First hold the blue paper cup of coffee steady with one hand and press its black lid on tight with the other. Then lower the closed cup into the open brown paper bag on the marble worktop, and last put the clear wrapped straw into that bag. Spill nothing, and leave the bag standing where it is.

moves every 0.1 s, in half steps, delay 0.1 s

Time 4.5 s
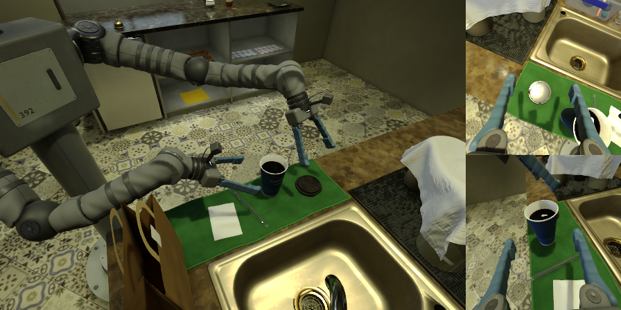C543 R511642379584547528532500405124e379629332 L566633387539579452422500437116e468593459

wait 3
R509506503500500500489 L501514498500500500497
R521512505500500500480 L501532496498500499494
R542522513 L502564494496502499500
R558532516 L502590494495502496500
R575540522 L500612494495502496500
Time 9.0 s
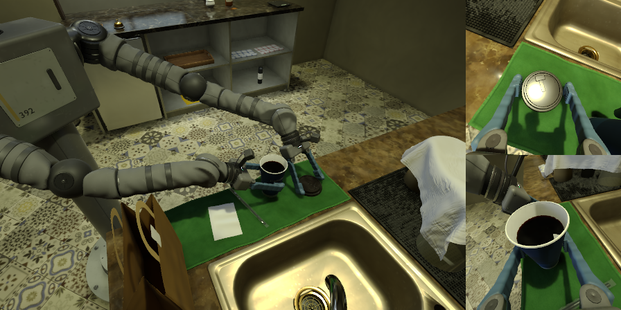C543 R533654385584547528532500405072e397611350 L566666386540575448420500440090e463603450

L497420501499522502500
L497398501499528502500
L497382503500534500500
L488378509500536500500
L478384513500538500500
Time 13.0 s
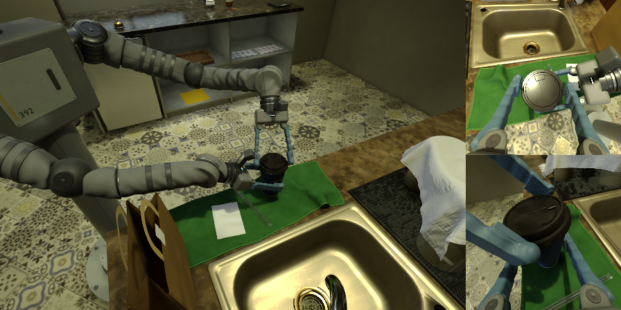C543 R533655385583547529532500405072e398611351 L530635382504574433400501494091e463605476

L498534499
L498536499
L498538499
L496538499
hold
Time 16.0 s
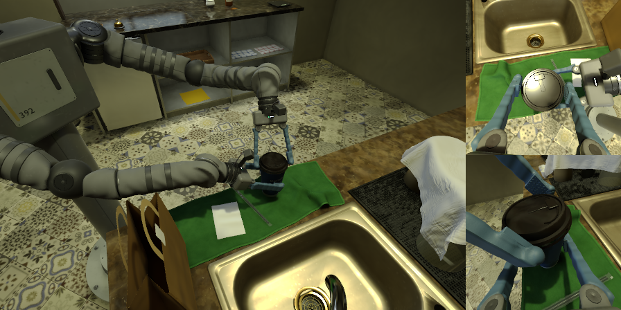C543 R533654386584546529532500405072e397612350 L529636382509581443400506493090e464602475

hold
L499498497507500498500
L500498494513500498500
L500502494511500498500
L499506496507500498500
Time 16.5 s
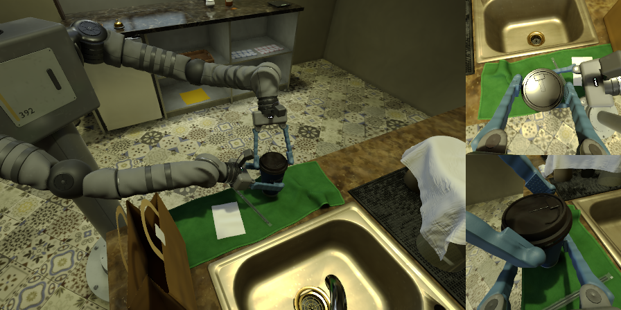C543 R533654385584546528532500405072e397611350 L529636382510584446400507493090e465600474

L499510497
L499514497
L499520497
L498522499
L500522500
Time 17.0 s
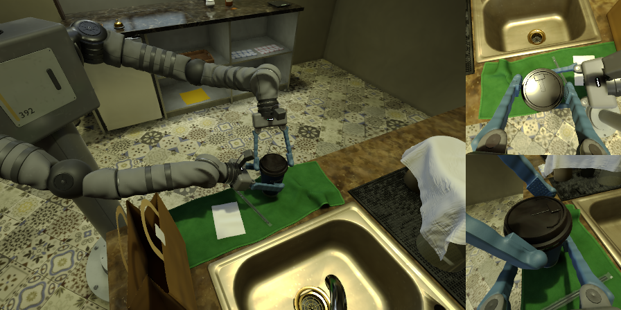C543 R533655385584547529532501405072e397611350 L530637381511584447401508493090e465600473

hold
hold
hold
L498526499
L498530499
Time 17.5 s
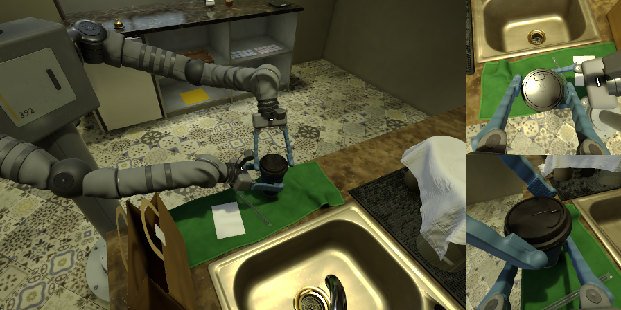C543 R533655385584547529532501405072e397611350 L530637381511584447401508493090e465600474

L497536501
L498538499
hold
hold
hold
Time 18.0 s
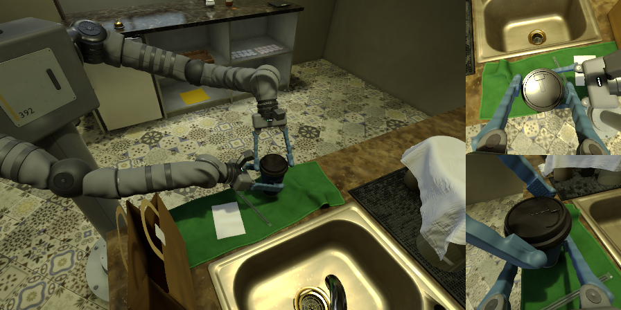C543 R533655385584547529532501405072e397611351 L530638381511584447401509493091e465601474

R502502501500500500500
hold
hold
hold
hold
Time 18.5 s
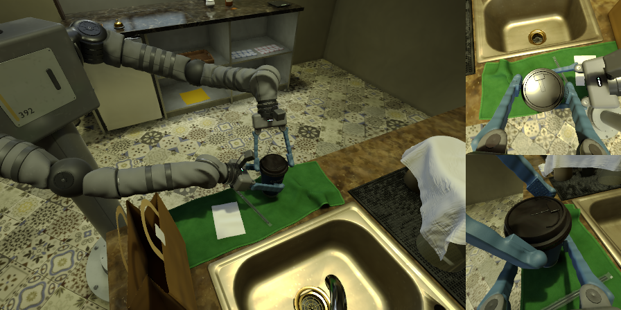C543 R533655385584547529532501405072e398611351 L530638381511584447401509493091e465601474

hold
hold
hold
R502502501500500500540 L496526501
R502502501500500500540 L496516501
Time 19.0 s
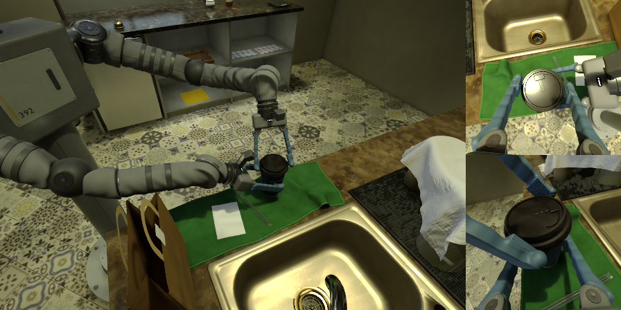C543 R533655385584547529532501405072e398611351 L530638381512584447401509493091e465601474

R501502498500500500540 L496506499
R499504497499500502540 L496498499
R489494496500500500540
R476480496498500499536 L498496499
R452468487
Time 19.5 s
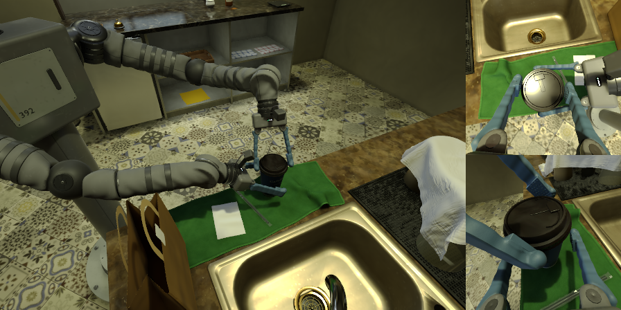C543 R532654385583547529532501405112e397611350 L529637381511585448401508493091e465600474

R427458478499502504500 L500496500
R405450468497502508500
R393444466497504514500
R387440466496506518500e449498393
R384440469497510520500e466456382 L500496500
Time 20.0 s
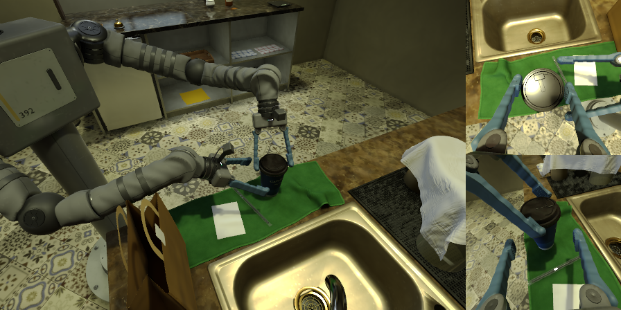C543 R515645379582551526530500405124e386620332 L529637381510585448401508493091e465600473

R379442470498516523500e481408368 L498490499
R377448471499520525500e490374373 L494484498
R375452470499524525500e494364392 L489472496
R373454470499526525500e492374414 L481464493500502500500
R374454472499528525500e492376433 L466462488
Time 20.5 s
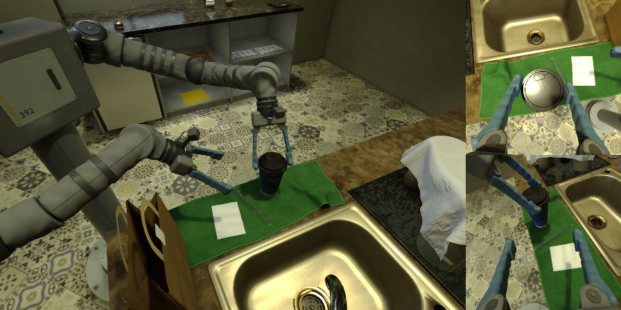C543 R489632373576563514517502401124e382604306 L528635381510585448401508493091e465599474

R374452472501528528500e494364445 L450464480500506500500
R373452474501528528500e495346456 L429476473500508500500
R374450472499528527500e491350465 L414486467500510500500
R372450471499528527500e485374476 L403496461500512500500
R374450472499530527500e483400483 L400498460499512502500
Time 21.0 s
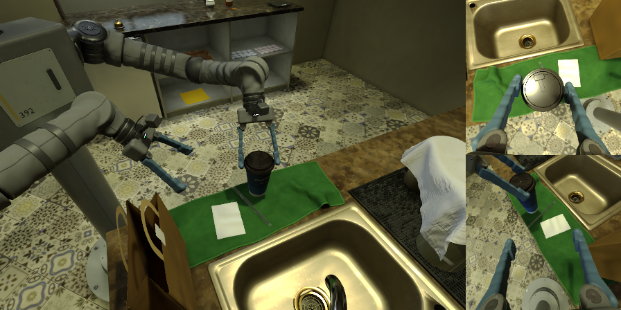C543 R463622366566576500496504400124e380575294 L515629375508585447400508498091e465599475

R378452473501530526500e483418488 L398502459501514503500
R383454477502532524500 L398502459501514503500
R397462480503534522500 L398500459500514500500
R414468484503536520500 L398500459500512500500
R436476488505540517500 L398500459500512500500
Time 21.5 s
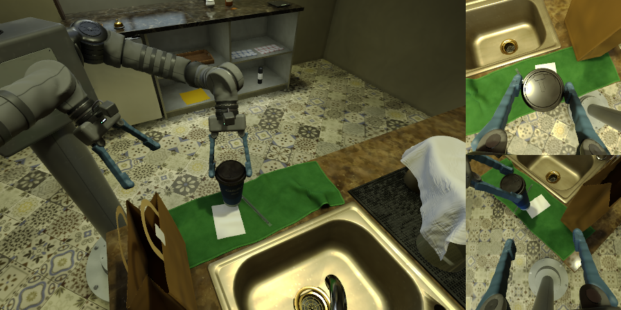C543 R438612361551585487472503404124e376558291 L494630366503585447401508508091e464603474

R452482491508544513497 L398500459499512502500e493520472
R462486493509548510500 L400500460499514502500
R466490494510548508500 L403504461499512502500
R466490494508548507500 L415508465500510500500
R465490496508546507500 L428514470500508500500
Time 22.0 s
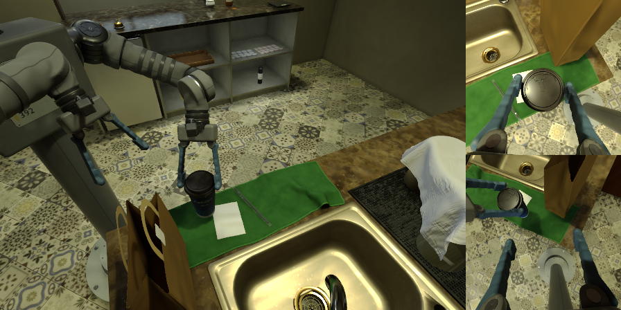C543 R428609359538590478442505419122e377552293 L472631357498585447402508516091e463606469

R465490496508546507500 L448520479
R466490494508548507500 L462526487
R466490494510548508500 L479524493
R465488496510548508497e501484504 L489520496
R465490496510546508500e499484504 L496514499
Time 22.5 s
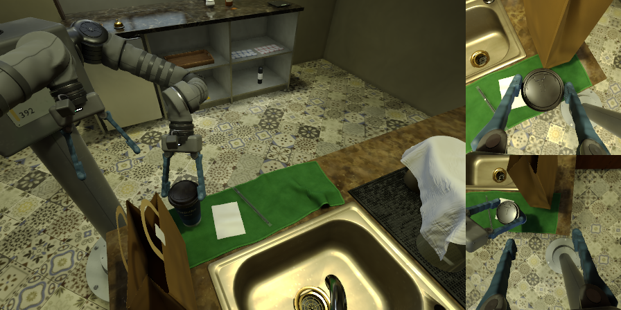C543 R421607357524593473417506444118e379551295 L463635353497585447402508519091e461610465

R467490497508544507500e499488502 L498508499
R477494498505530504500
R488496498503516503500 L500500500
hold
hold
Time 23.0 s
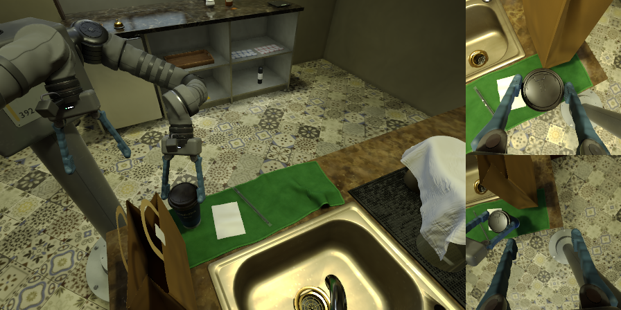C543 R416605357514595473406504466118e379549295 L462637352496585447402508519091e460611465

hold
R502500501500504500500 L499500502
R506500502501510498500 L500506500500500500525
R512498502501518496500
R518498502503526497503
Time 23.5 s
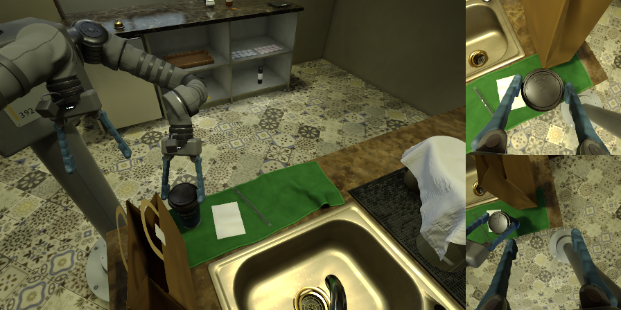C543 R416605357513595473405505469118e379549296 L462638352497585447402508519091e460612465

R523496502506534496500e509498510
R525496502506538496500e511494512 L499500502
R527496503506542494500e511496512 L500490506
R528496506506542494500 L502476513500500500492
R528496506506542494500e512500513 L507452522499500502500
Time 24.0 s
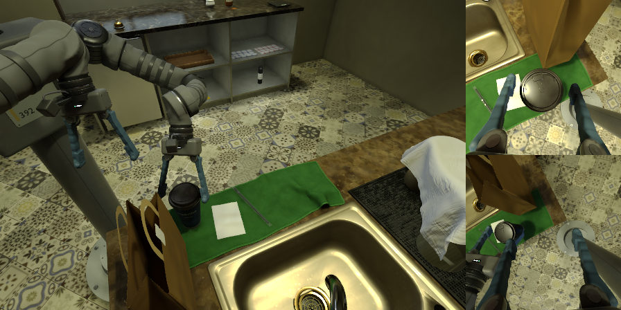C543 R421604357509596474400508496121e382549298 L462637353497585447402508519116e460612465

R527496503506542494503e511494512 L513432528501500504478
R527496503506542494500e509496512 L528416523500496511500
R528496504506542494500 L545410512500494519476
R528496504506542494500 L564414493499490527500e519456471
R528498504506542494500 L580418478499488534488e517454453
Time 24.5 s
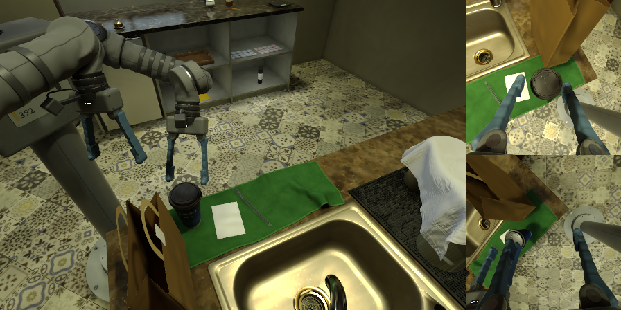C543 R427603359505597476405512527124e384549301 L468622357492584447401501517081e464604467

R531500503506542494500e512506513 L589422466499486538500
R537502503506544494500e512500513 L591424460499486540500
R547506500506544494500 L579430458498484542497
R552508497506544494500 L562438458496484541494
R557512495506544494500 L535452455498482542500
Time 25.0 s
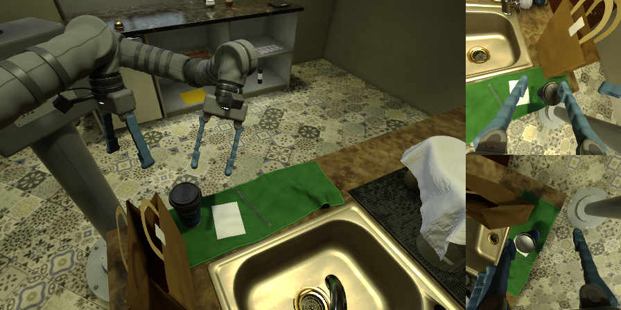C543 R435604359502598480419513557124e387550303 L486605350473578444404472507063e468592454

R561514496506546494500 L515462452498482542497
R561516496506546494500 L498470451498482542500
R563516497506546494500 L491474448498482542497
R561518496507544492500 L484474450497482544500
R560526494505542491500 L482474449497482544497
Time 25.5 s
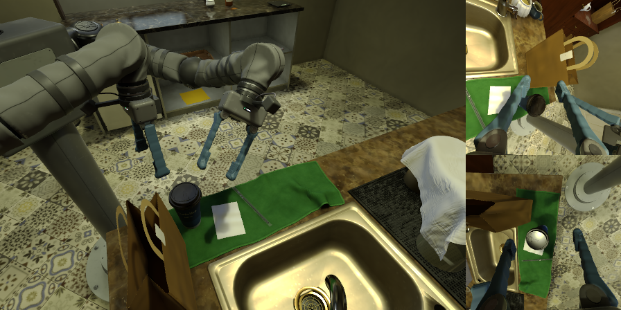C543 R448607359499599484444512582124e391555308 L488597340457566438418443497057e467586441

R556542490505536493500 L482476449497484544500
R553562487504532495500 L485476448497484544497
R547582487504524495500 L485476448497484544500
R538594484503518497500 L485476448499482544497
R526598488501510496500 L484474450499482544500
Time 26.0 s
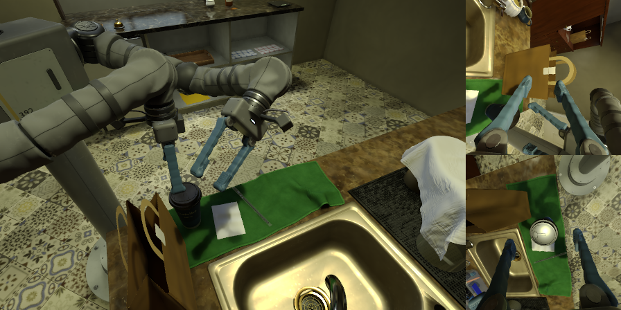C543 R459619356499599488466511594124e395564312 L485592329446548431442419490048e464586431

R517594489501506498500 L485474448497482544497
R509584493 L485474448497484544500
R505570493 L486476448497484544500
R501552496 L487476453499484540500
R501536496 L489480458498486535500e476526472
